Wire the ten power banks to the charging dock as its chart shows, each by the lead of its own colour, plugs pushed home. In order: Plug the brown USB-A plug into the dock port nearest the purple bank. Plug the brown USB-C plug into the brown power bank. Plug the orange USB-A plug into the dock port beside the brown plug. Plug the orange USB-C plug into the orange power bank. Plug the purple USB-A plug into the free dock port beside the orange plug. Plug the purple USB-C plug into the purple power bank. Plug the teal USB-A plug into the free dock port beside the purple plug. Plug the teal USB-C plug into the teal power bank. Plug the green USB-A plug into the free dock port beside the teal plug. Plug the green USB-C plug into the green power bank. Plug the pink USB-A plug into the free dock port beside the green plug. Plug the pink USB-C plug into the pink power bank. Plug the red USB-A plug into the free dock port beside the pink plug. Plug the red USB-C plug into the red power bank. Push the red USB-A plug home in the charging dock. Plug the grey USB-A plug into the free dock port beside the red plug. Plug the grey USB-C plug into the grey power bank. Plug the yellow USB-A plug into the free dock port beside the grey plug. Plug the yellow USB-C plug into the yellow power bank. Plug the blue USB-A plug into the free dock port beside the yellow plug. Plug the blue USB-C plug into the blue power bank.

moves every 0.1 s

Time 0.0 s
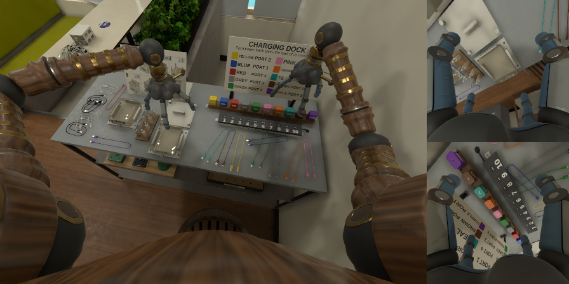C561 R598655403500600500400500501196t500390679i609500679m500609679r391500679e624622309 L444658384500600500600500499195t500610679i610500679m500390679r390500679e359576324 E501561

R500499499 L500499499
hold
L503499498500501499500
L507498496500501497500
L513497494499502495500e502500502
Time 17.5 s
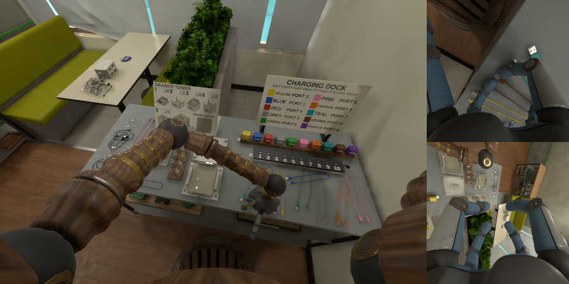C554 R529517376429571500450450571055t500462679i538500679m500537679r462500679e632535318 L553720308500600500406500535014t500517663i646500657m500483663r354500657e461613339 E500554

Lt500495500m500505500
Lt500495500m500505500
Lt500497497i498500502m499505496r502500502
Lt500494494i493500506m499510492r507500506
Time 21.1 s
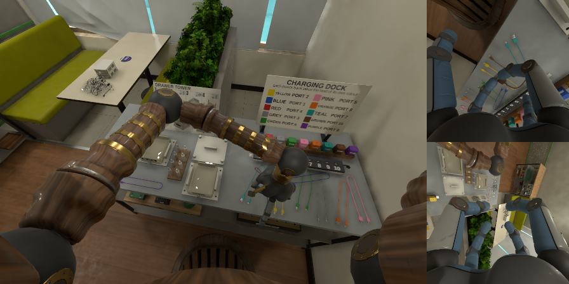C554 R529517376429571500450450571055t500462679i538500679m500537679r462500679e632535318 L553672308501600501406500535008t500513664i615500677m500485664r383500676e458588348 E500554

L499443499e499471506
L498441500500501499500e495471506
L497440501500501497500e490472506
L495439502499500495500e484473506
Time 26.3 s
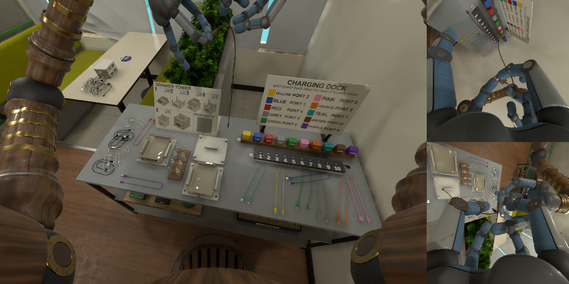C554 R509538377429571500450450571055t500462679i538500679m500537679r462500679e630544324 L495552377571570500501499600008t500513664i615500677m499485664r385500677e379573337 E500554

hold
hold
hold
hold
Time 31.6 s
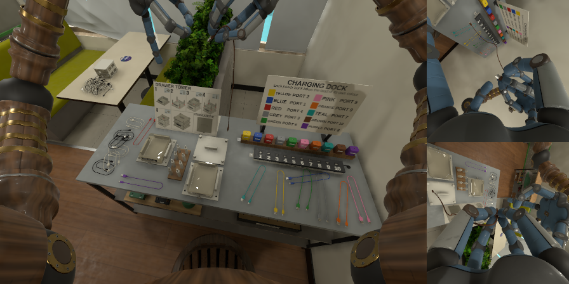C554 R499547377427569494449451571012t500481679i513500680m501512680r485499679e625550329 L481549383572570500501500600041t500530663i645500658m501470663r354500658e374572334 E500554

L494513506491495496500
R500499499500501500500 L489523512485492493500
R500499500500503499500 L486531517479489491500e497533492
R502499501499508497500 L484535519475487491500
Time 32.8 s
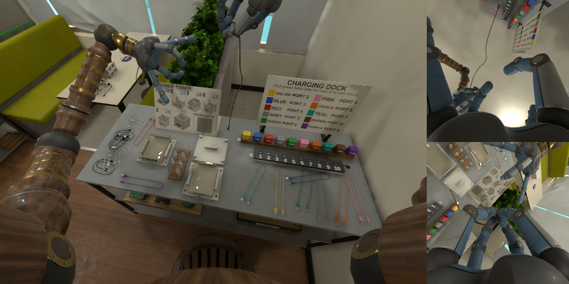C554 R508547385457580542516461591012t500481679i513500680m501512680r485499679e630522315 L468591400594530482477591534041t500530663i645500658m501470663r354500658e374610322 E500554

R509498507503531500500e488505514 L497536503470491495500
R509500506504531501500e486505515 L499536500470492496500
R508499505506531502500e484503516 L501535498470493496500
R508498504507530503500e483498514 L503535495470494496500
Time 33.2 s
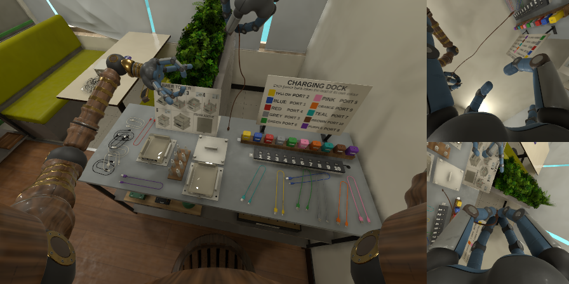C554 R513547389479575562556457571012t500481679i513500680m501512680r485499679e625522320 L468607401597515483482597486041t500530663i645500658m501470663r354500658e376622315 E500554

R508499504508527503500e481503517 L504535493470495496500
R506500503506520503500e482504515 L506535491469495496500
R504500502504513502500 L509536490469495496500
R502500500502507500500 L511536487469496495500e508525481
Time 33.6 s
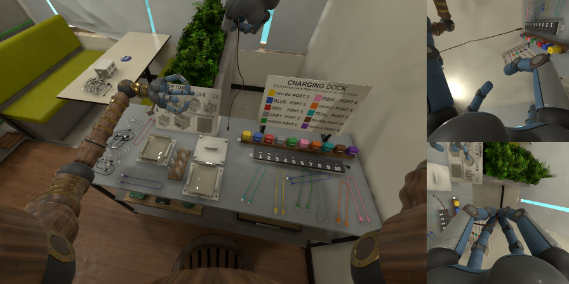C554 R515547391494570572574455550012t500481679i513500680m501512680r485499679e620522324 L471622397599501486491580441041t500530663i645500658m501470663r354500658e379634306 E500554

R501500498i492498496r507499496 L513535483469497495500
Rt500505498r507499497 L514535480469498495500
L517536478470499495500e513527475
Rt500505497 L520536475470499495500e514527472
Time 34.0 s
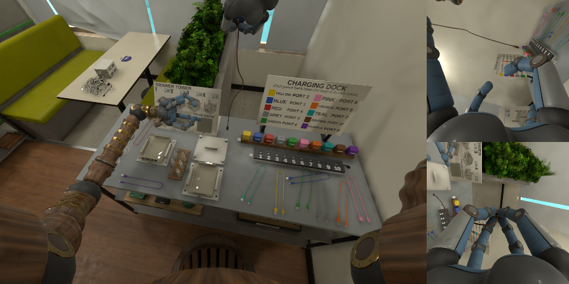C554 R515547391495570572574454549012t500481680i513500680m501512680r485499680e619521325 L477636390599489491497550413041t500530663i645500658m501470663r354500658e383646295 E500554

L522536472469500494500e516528468
L525535471471500494500e519527469
L529531473476501495500e521523473
L533523481484501496500e520516485
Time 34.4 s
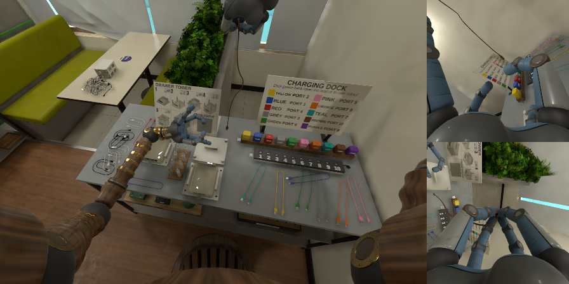C554 R515547392495570572574454549012t500481679i513500680m501512680r485499680e619521325 L489652378597477499500505400041t500530663i645500658m501470663r354500658e391659280 E500554

L534515489491501498500e517509497
L528508495e512503504
L519503498e507500505
L508501499
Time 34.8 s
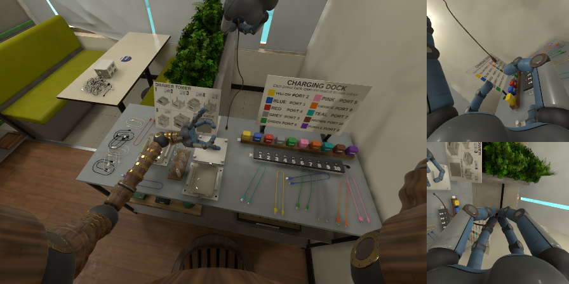C554 R515547392495570571574455549012t500481679i513500680m501512680r485499680e618521325 L500656377597476499499500400041t500530663i645500658m501470663r354500658e396662279 E500554

hold
hold
hold
hold
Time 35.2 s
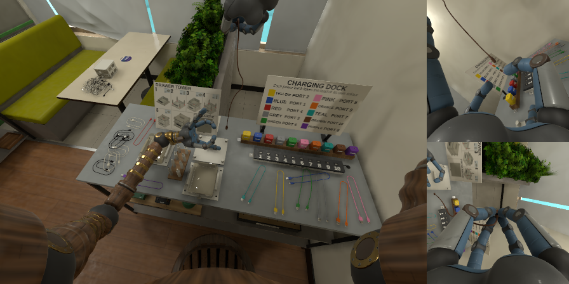C554 R515547392495570572574454549012t500481679i513500680m501512680r485499680e619521325 L500656377597476499499500400041t500530663i645500658m501470663r354500658e397662279 E500554

hold
hold
L509495499501505501500t500495500m499505500
L519491500502511502500
L526489500502513503500t500495500m500505500
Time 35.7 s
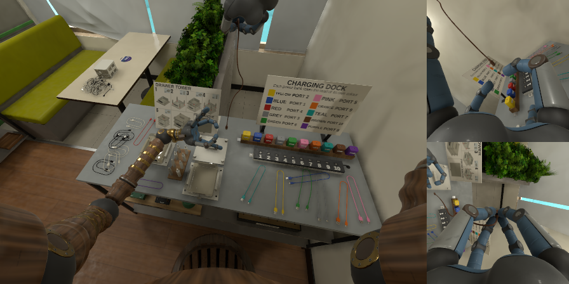C554 R515547392495570572574454549012t500481679i513500680m501512680r485499680e619521325 L504654377597478491491502400034t500526663i645500658m500473663r354500658e397658287 E500554

L529489499502512503500t500495500m500505500e505480542
L525491496t500495500m500505500e506487527
L517494495501502500500t500495500m500505500e506496510
L507497496t500495500m500505500
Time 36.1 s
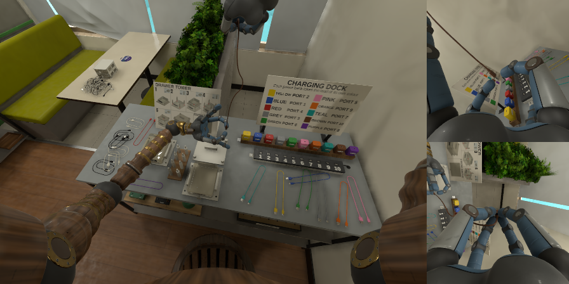C554 R515547391495570571574454549012t500481679i513500680m501512680r485499680e618521324 L513651375596481480480503402024t500521663i645500658m500478663r354500658e398653297 E500554

Lt500495500m500505500
L499499499t500495500m500505500
Lt500495500m500506500
Lt500495500m500506500
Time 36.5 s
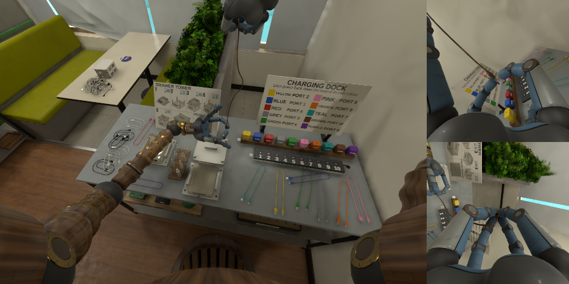C554 R515547392495570572574454549012t500481679i513500680m501512680r485499680e618521325 L515651375596480480480503402011t500514663i645500658m500484663r354500658e399653297 E500554

Lt500495500m500506500
L500499498t500495500m500506500
Lt500495499m500506499
Lt500498498m500504497
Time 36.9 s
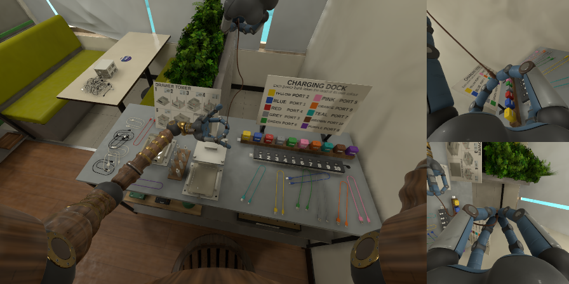C554 R515547391495570572574454549012t500481679i513500680m501512680r485499680e618521325 L515651375596480480480503402000t500509664i645500658m500490664r354500658e399653297 E500554

Lt500494494i495500504m500511490r506500505
Lt500490490i492500506m500517484r507500506
Lt500489490i492500506m500518484r508500506
Lt500489491i492500506m500517486r508500506
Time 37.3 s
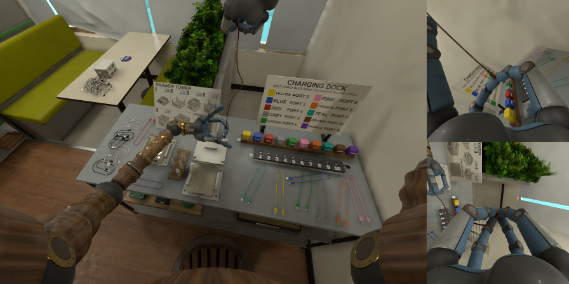C554 R515547392495570572574454549012t500481679i513500680m501512680r485499680e618521325 L515651375596480480480503402000t500508661i640500662m500492661r359500662e399653297 E500554

Li492500506r508500506
Lt500492494i495500503m500513490r505500504
Lt500497498i501500499m500505497r499500499
Lt500501500i505500496m500499500r495500496
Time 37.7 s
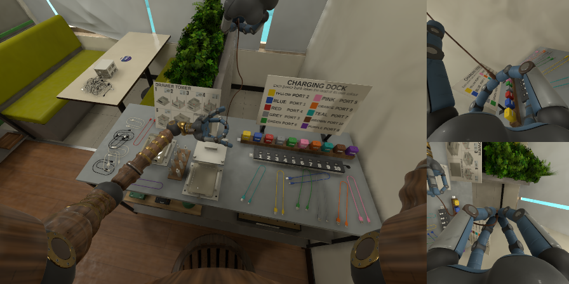C554 R515547392495570572574454549012t500481679i513500680m501512680r485499680e618521325 L515651375596480480480503402000t500508662i632500667m500492662r367500668e399653297 E500554

Lt500501500
Lt500502499m500499499
Lt500502499m500498499
Lt500506500i502500499m500494500r498500499
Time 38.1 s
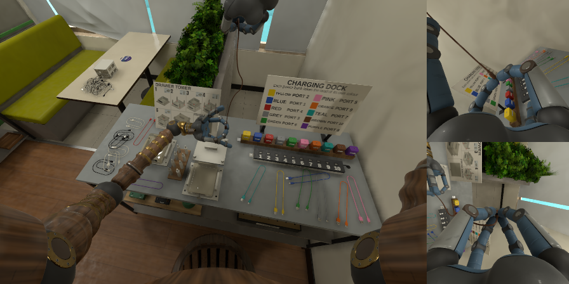C554 R515547392495570572574454549012t500481679i513500680m501512680r485499680e618521325 L515651375596480480480503402002t500511661i637500664m500489662r362500664e399653297 E500554

Lt500512501i505500497m500487501r495500496
Lt500516501i505500497m500484501r494500495
Lt500514501i506500496m500486501r495500496
Li504500497r496500497
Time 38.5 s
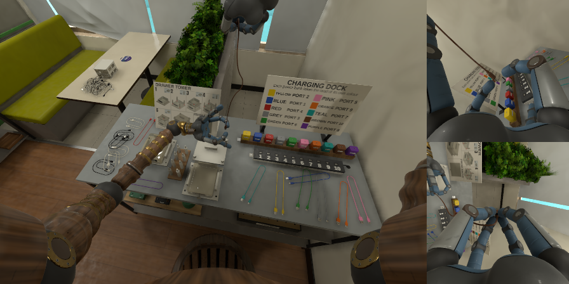C554 R515547392495570572574454549012t500481679i513500680m501512680r485499680e618521325 L515651375596480480480503402032t500527662i643500660m500475662r356500659e399653297 E500554

hold
hold
hold
hold
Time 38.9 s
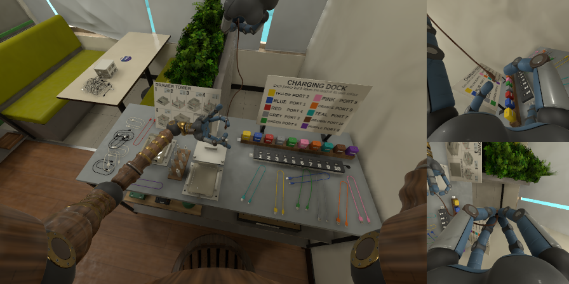C554 R515547392495570572574454549012t500481679i513500680m501512680r485499680e618521325 L515651375596480480480503402040t500530663i646500658m500471663r354500658e399653297 E500554

L499499499r500500499
L497499499
L492501500r499500499
L486502502r497500497
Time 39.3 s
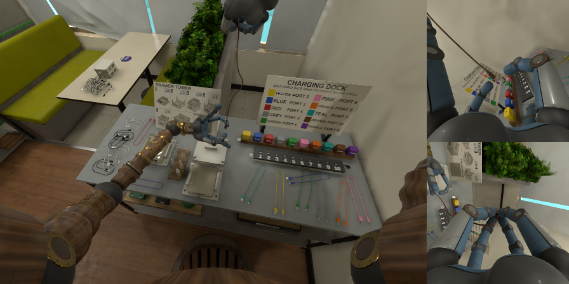C554 R515547392495570572574454549012t500481679i513500680m501512680r485499680e618521325 L513651375596480480480503402040t500530663i646500658m500471663r358500661e398653297 E500554

L479503503r497500497
L475504503r495500496e492495502
L475505504r497500497e492494503
L477504504e494495503
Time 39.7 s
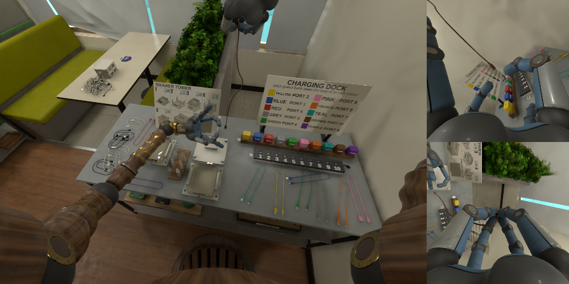C554 R515547392495570572574454549012t500481679i513500680m501512680r485499680e619521325 L503653378596480480480503402040t500530663i646500658m500471663r357500661e395652296 E500554

L483503502r496500496e496496503
L489501501r497500497
Lr497500497
L499499499r497500497
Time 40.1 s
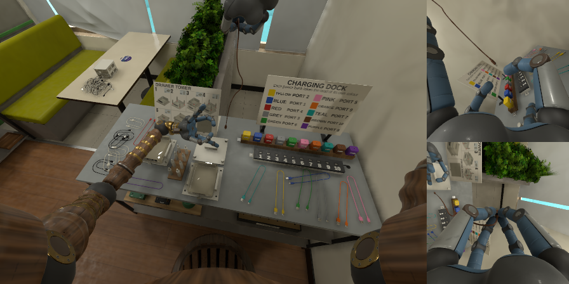C554 R515547392495570572574454549012t500481679i513500680m501512680r485499680e619521325 L498654379596480480480503402040t500530663i646500658m500471663r359500662e394652296 E500554

Lr497500497
Lr497500497
Lr494500495
hold
Lr492500493
